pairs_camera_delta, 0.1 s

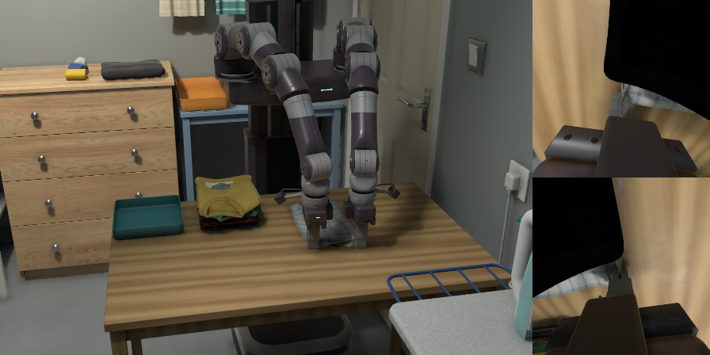R 121 172 1619, -1 89 46, 9 46 -88, 2. L 246 170 1622, 1 92 38, -10 -38 92, 3. Base. Camera 792, -1 -92 -38

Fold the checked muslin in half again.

R: position x=-1 y=+2 z=+2 rotation rx=+0.2 ry=-0.1 rz=+0.1 grip=-2 | L: position x=+0 y=+3 z=+3 rotation rx=+0.3 ry=+0.1 rz=-0.1 grip=+3 | base forward=+0 left=+0 turn_left=+0.0
